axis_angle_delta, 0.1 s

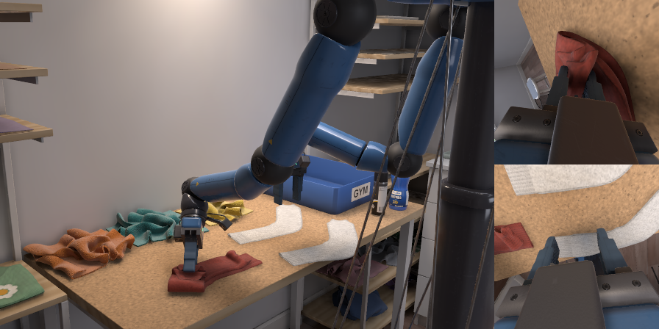R 429 -46 142, 0 0 -100, -17 -99 0, 58. L 431 313 34, -51 50 -70, 50 -49 -72, 26. Base. Camera -494 1025 615, 69 -68 -26, -70 -72 1

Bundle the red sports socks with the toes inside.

right position: 0.0 0.0 0.0
left position: 0.8 -0.9 0.9; rotation: -0.09 -1.00 0.00 0.5; gripper: 3.0
base: 0.0 0.0 0.0
